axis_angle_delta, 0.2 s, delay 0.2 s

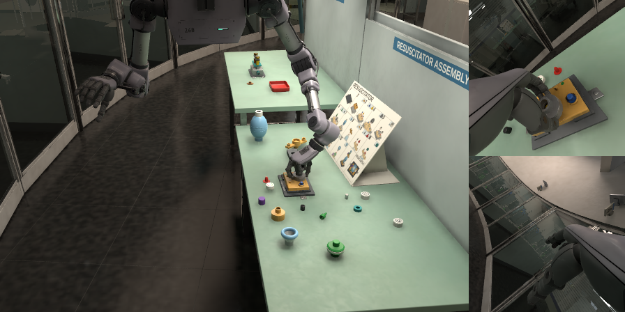R 450 -343 473, 69 -31 -65, 71 12 69, 96, tips 15 -12 123, 26 105 124, 5 106 125, -16 106 122, -40 102 103. L 159 351 53, 0 0 -100, -10 100 0, 46, tips 15 -16 124, 23 -77 125, 5 -77 125, -12 -42 56, -28 -39 51. Base. Camera 1662 25 916, -89 4 -45, 5 100 -2

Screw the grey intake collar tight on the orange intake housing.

right position: 0.0 0.0 0.0
left position: 0.0 0.0 0.1; rotation: 0.00 0.00 -1.00 12.3; gripper: 3.1; thumb: 0.2 -2.4 -0.4; index: -0.1 1.3 -0.2; middle: 0.0 1.2 -0.3; ring: 0.0 0.0 0.0; little: 0.0 0.0 0.0
base: 0.0 0.0 0.0
